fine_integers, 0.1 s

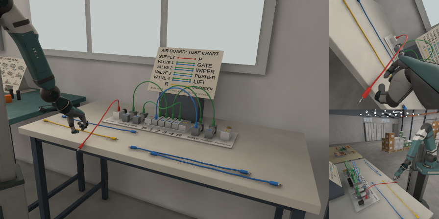R 133 -410 56, -24 -14 -96, 51 -86 0, 10, tips 17 29 107, 18 64 107, 7 44 74. Base. Camera -936 -60 502, 76 -59 -29, -60 -80 4
13343,-41015,5579,29321,8018,-4159,972,1728,2918,10666,1765,6417,10728,651,4364,7376,0,0,0

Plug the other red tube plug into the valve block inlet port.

13321,-41150,2320,29322,8002,-4189,957,1737,2884,10652,1765,6393,10716,649,4372,7322,-10,0,2
